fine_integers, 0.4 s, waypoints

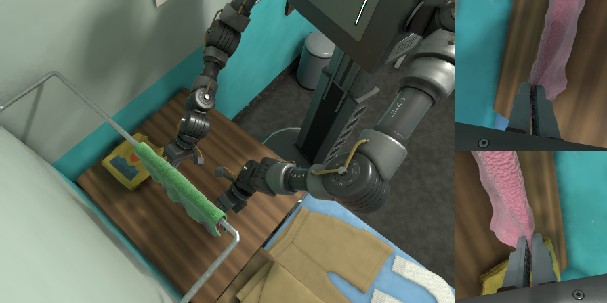R 686 -35 923, 64 7 -77, 74 19 64, 5. L 634 177 924, 66 -6 -75, -74 -19 -64, 5. Base. Camera 733 437 1882, -23 -39 -89, -84 54 -2
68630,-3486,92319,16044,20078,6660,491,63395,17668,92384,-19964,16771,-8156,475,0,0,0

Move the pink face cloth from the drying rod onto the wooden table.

56581,-6724,82505,15632,19475,7461,0,51341,14514,82441,-19205,16324,-8621,0,6,0,-1
